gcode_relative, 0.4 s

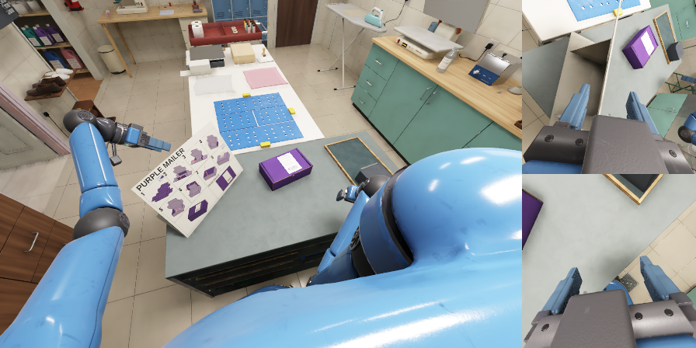R 275 -492 172, 25 -26 -93, -72 -70 0, 94. L 709 87 305, 0 -70 -72, -70 -51 50, 60. Base. Camera 98 -30 817, 54 -25 -80, -42 -91 0

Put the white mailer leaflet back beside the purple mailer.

T1 G91 G1 X-3.8 Y-3.3 Z-0.8 A0.2 B0.1 C-2.5 S94.0
T2 G91 G1 X3.7 Y3.7 Z-4.2 A-0.6 B0.4 C-0.7 S59.7
